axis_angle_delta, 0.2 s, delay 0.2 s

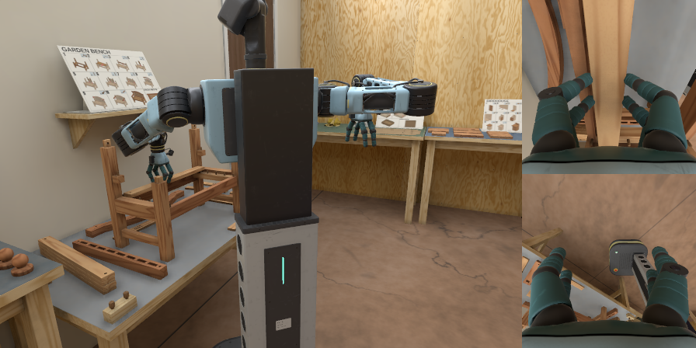R 218 -469 411, 0 0 -100, -100 0 0, 112, tips 19 -66 131, 19 66 131, -19 66 131, -19 -66 131. L 569 309 231, 1 0 -100, -70 -71 -1, 38, tips 19 26 130, 19 -28 131, -19 -28 131, -19 26 130. Base. Camera -915 273 648, 92 -27 -27, -29 -96 -3

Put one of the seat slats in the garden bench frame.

right position: 0.0 0.0 0.0; thumb: 0.0 0.0 0.0; index: 0.0 0.0 0.0; middle: 0.0 0.0 0.0; ring: 0.0 0.0 0.0
left position: 0.0 0.0 -1.1; rotation: -0.41 -0.90 -0.13 0.2; gripper: 2.3; thumb: 0.0 -2.4 -0.9; index: 0.0 3.9 -1.9; middle: 0.0 3.9 -1.9; ring: 0.0 -3.6 -1.6
base: 0.0 0.0 0.0
